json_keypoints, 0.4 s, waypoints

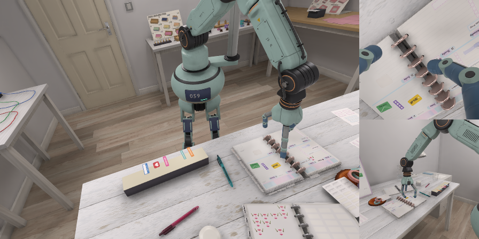R 425 312 843, -15 7 -99, 71 70 -6, 113, tips 0 -60 147, 18 10 147, -98 56 127. Base. Camera 942 23 1353, -78 -14 -62, -6 99 -14
{"arm": {"points": [442.8, 303.3, 961.7, 377.9, 265.0, 847.0, 472.3, 358.6, 839.6], "thumb": [0.0, -59.9, 146.7], "index": [18.0, 10.4, 146.9], "middle": [-98.0, 56.4, 126.6]}, "base": [0.0, 0.0, 0.000]}

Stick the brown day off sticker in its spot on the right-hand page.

{"arm": {"points": [433.6, 319.5, 956.2, 405.5, 267.0, 832.9, 440.4, 393.8, 841.4], "thumb": [0.0, -59.6, 146.5], "index": [18.5, 11.3, 146.9], "middle": [-97.3, 56.1, 127.1]}, "base": [0.0, -0.2, 0.000]}
